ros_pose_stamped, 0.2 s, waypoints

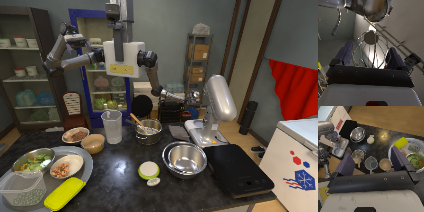R 479 -39 1439, 43 73 -53, 82 -56 -10, 94. L 7 619 1046, 73 26 63, -63 -12 77, 86. Base. Camera 1267 606 1569, -87 -20 -45, -24 97 4
right_pose: {position: {x: 0.4794, y: -0.0392, z: 1.4390}, orientation: {x: -0.785, y: -0.388, z: -0.406, w: 0.262}}
right_gripper: {position: 0.0940}
left_pose: {position: {x: 0.0070, y: 0.6190, z: 1.0460}, orientation: {x: 0.229, y: 0.361, z: 0.714, w: 0.555}}
left_gripper: {position: 0.0858}
base: {forward: 0.0000, left: 0.0000, turn_left: 0.000}

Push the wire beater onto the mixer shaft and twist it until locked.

right_pose: {position: {x: 0.4794, y: -0.0389, z: 1.4392}, orientation: {x: -0.785, y: -0.388, z: -0.406, w: 0.262}}
left_pose: {position: {x: -0.0245, y: 0.6627, z: 1.0510}, orientation: {x: 0.180, y: 0.293, z: 0.775, w: 0.530}}
left_gripper: {position: 0.0763}
base: {forward: -0.0003, left: 0.0000, turn_left: -0.001}
